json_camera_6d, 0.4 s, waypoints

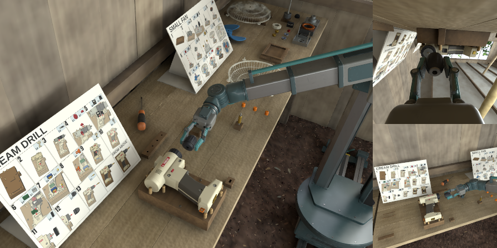R 13 62 1184, -46 72 -52, 89 40 -23, 39. Base. Camera 920, 5 -74 -67
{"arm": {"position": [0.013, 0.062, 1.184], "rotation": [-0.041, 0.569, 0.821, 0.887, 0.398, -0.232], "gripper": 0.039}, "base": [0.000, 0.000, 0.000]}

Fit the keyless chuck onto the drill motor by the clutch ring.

{"arm": {"position": [-0.014, 0.071, 1.180], "rotation": [-0.055, 0.738, 0.673, 0.882, 0.352, -0.314], "gripper": 0.029}, "base": [0.000, 0.000, 0.000]}
